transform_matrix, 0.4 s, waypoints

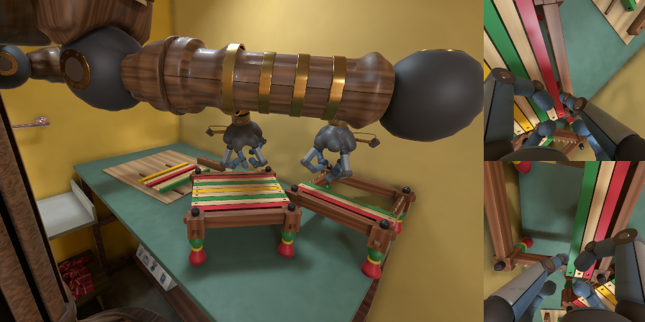R 616 -525 189, 3 0 -100, -64 77 -2, 15, tips 0 0 178, 34 0 132, 0 34 132, -34 0 132. L 544 -245 191, 31 5 -95, 28 95 14, 15, tips 0 0 179, 34 0 132, 0 -34 132, -34 0 132. Base. Camera -152 -632 517, 80 47 -37, 51 -86 3
right matrix: -0.765 -0.643 0.033 0.616 -0.644 0.765 -0.004 -0.525 -0.022 -0.024 -0.999 0.189; gripper: 0.015; thumb: 0.000 0.000 0.178; index: 0.034 0.000 0.132; middle: 0.000 0.034 0.132; ring: -0.034 0.000 0.132
left matrix: -0.907 0.282 0.311 0.544 0.311 0.949 0.046 -0.245 -0.283 0.138 -0.949 0.191; gripper: 0.015; thumb: 0.000 0.000 0.179; index: 0.034 0.000 0.132; middle: 0.000 -0.034 0.132; ring: -0.034 0.000 0.132
base: 0.000 0.000 0.000

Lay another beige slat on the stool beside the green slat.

right matrix: -0.579 -0.815 0.038 0.654 -0.815 0.580 0.020 -0.389 -0.038 -0.019 -0.999 0.184; thumb: 0.000 -0.001 0.179; ring: -0.035 0.000 0.132
left matrix: -0.961 0.011 0.278 0.505 0.053 0.988 0.146 -0.130 -0.273 0.155 -0.950 0.185; index: 0.034 0.000 0.133; middle: 0.000 -0.035 0.132
